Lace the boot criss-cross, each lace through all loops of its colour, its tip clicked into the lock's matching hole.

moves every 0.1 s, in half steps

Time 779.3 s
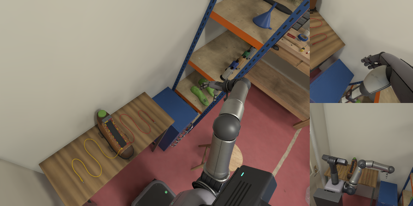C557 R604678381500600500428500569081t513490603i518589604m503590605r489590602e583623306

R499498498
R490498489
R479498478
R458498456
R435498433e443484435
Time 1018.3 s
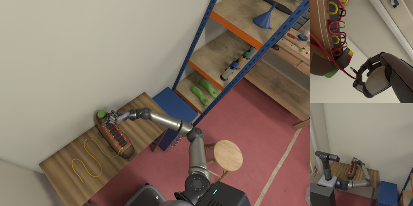C557 R469701348409503540460491409000t514533590i516545592m506537554r492536548e587702327

hold
Rr500500499
hold
hold
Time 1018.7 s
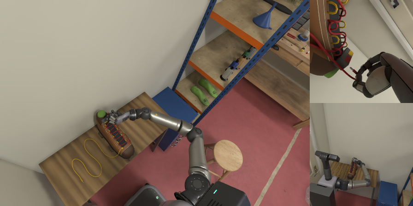C557 R469701348409503540460491409000t515532591i516545592m506537553r492536547e587702327

hold
hold
hold
hold
hold
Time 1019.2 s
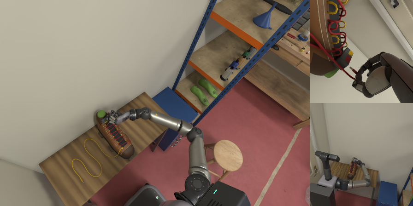C557 R469701348409503540460491409000t515532591i516545592m506537553r492536547e587702327

R499500496502498492500
R499502496504496485500e497482505
R499502496505496474500e494470509
R499504496506496469500
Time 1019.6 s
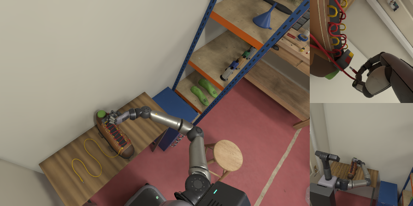C557 R469702348408509539461496408000t515532591i516545592m506537553r492536547e587700327

R499506498506496471500e490474508
R499510498506498479500
R499512498
R499510498502500494500
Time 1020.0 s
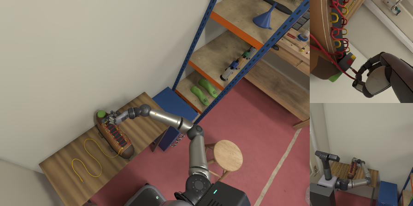C557 R468704348409518538462502408000t515532591i516545592m506537553r492536547e586696328

R499508498
hold
hold
hold
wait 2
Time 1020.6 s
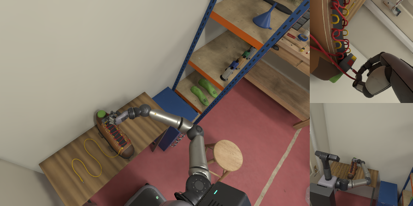C557 R468704348409519538462503408000t515532591i516545592m506537553r492536547e585697328

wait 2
R498506499
R498510499
hold
R498510499
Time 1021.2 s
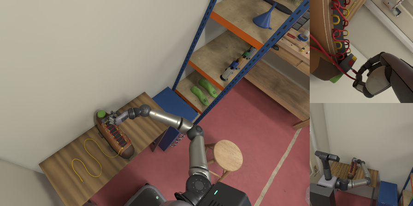C557 R468704348409519538462503408000t514532591i516545592m506537553r492536547e585697328

hold
hold
hold
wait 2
R496512501496500501500
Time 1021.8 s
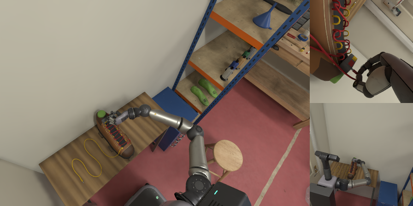C557 R468705348409519538462503408000t514533591i516545592m506537553r492536547e585697328

R496516501493502502500t504522483i505479482
R495520503489502503500t505525480i506477479
R495522503489502503500i506477478
Rt507525480m500501499
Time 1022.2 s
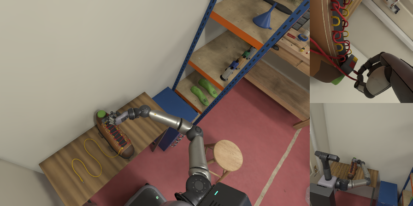C557 R468706348409519538461497408000t511534590i516545593m506537553r492536547e585698328

hold
hold
R497516503498500499500
hold
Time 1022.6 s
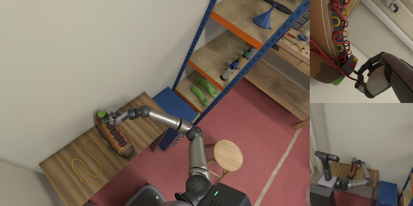C557 R468706348409519538461496408000t511534590i516545593m506538552r492536547e585699328

hold
R498508499
R499500498t507518487i505481485m500499502r500500502
Rt505505496i502495494m500499505r500498505
R499498498t504494500i500505499m500498507r500499506
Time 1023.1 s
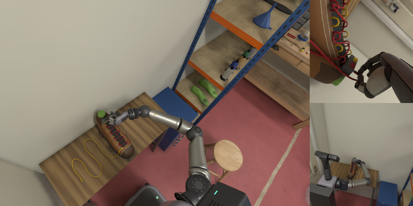C557 R468706348409519538461496408000t511534590i516545592m506537554r492535549e585699328

Rt504493500i499507499m500500505
Rt503492501i498507500m500500505r500499504
Rt501496501i499504501r500499503
Rt500499500i500501500
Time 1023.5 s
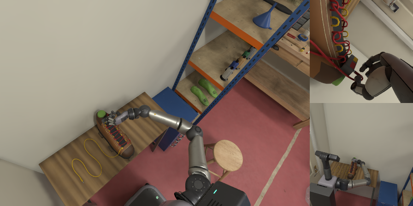C557 R468706348409519538461496408006t515526590i515553591m506537561r492534555e585699328

R501492498503500505500t499501500i500499500
R500484500508500510500
R501476502512500516500
R499470502515500521500
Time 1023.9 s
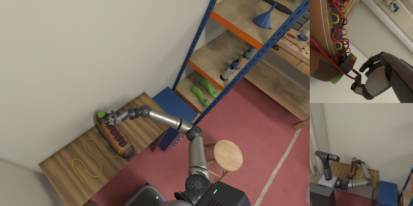C557 R468704348409515538461497408005t514527590i515552591m506537562r492534555e586699328

R499470502515500521500
R499474502515500521500
R499482502510500515500
hold
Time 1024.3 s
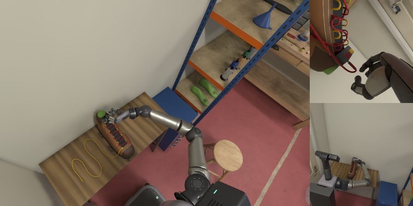C557 R468700349408502539461500408005t514527590i515552591m506537562r492534555e586702327

hold
hold
hold
hold
R503502505
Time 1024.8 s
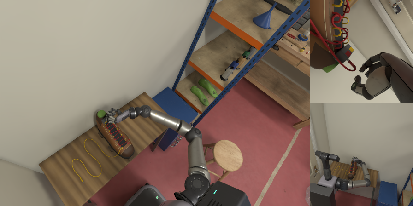C557 R468699349408500539461500408004t514527590i515552591m506537562r492534555e586703327

R505504512
R508508515
R507510514
R504512509
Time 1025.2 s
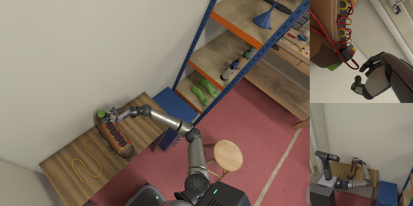C557 R469701351408500539461500408004t514527590i515552591m506537562r492534555e586704326

R501514504
R500512500
R498514499
R498514499
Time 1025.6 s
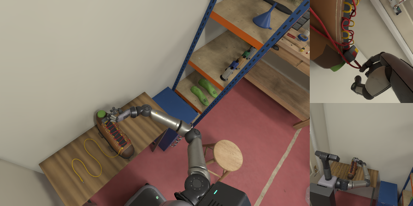C557 R469702352408500538462500408005t514527590i515552592m506537562r492534555e585704326

R498518499
R498522499
R496524501
R496522501
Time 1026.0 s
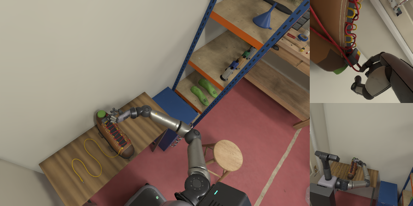C557 R469705352408500538462499408004t514527590i515552591m506537562r492534555e585706326

Ri500499500
hold
hold
hold
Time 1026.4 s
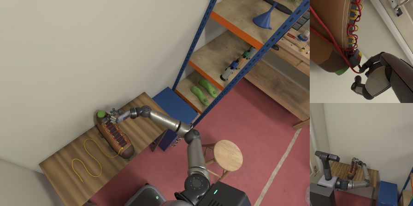C557 R469705352408500538462500408004t514527590i515551591m506537562r492534555e585706326

Ri500501500
Ri500502501
hold
hold
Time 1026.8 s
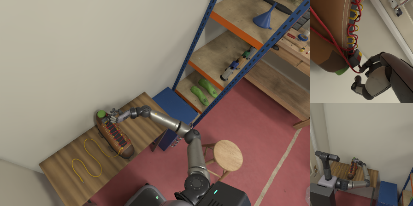C557 R469705352408500538462500408004t514527590i515551591m506537562r492534555e585706326

hold
Ri499502501
hold
R497494495
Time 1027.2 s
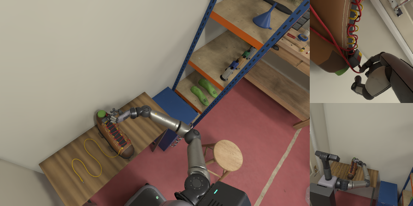C557 R469705352408500538462500408004t514527590i515551591m506537562r492534555e585706326

R498486493
R495476488
R494472484
R494470482i500500499
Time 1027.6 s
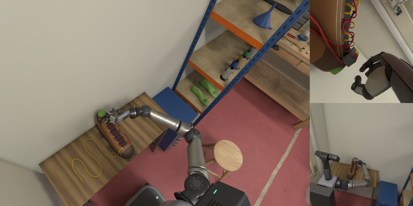C557 R468702351408500539461500408005t514527590i515553592m506537562r492534555e585705326

R496472482
R497478487
Ri500499500
R498492493
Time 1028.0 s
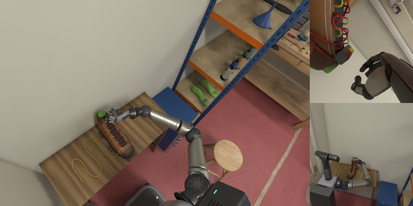C557 R468699349408500539461500408005t514527590i515552591m506537562r492534555e585703327

hold
hold
hold
hold
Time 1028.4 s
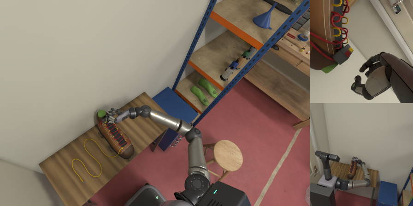C557 R468699349408500539461500408004t514527590i515552591m506537562r492534555e585703327

hold
hold
hold
R506496500522498502500
